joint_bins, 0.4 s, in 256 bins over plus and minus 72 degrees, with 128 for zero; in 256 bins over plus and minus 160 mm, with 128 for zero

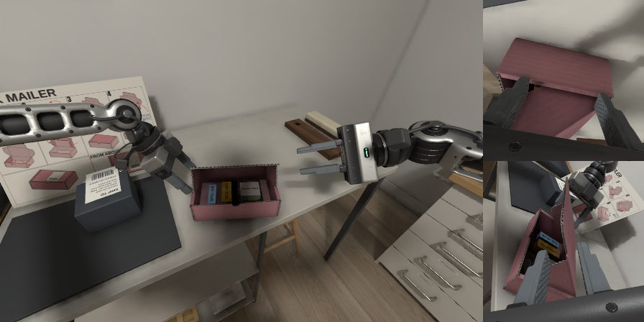R joints 76 70 -85 108 -26 44 44, 429 -133 972, 12 95 -30, 60 17 78, 32. L joints 97 46 -108 92 -62 55 -52, 489 136 868, 3 -50 -87, 100 6 0, 76. Torso joints 343. Base. Head 0 40. Camera 125 -1 1226, 77 0 -64, -1 -100 0

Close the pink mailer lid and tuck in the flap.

121 127 131 129 141 124 124 75 128 128 128 128 128 128 128 177 128 128 128 128 128 128
